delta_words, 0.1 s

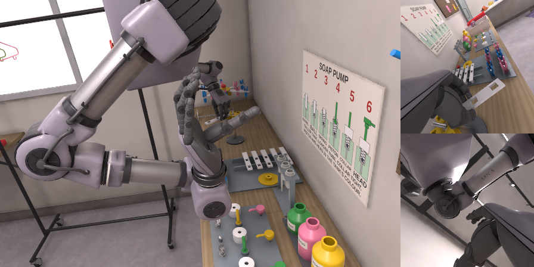R 19 153 443, 65 -75 -12, -76 -65 -8, 96, tips 15 -12 123, 26 105 124, 5 106 125, -16 106 122, -40 102 103. L 23 577 1346, -2 100 -1, -50 0 86, 22, tips 15 -29 124, 22 -65 125, 5 -65 125, -12 -43 55, -28 -40 51. Base. Camera 747, -6 44 90, 99 14 0

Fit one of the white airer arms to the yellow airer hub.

R right 0t500500500i500500500m500500500r500500500 L right 4 up 17 near 9 ccw 2 open 17t500510500i501491500m500490500r500501504l500501504
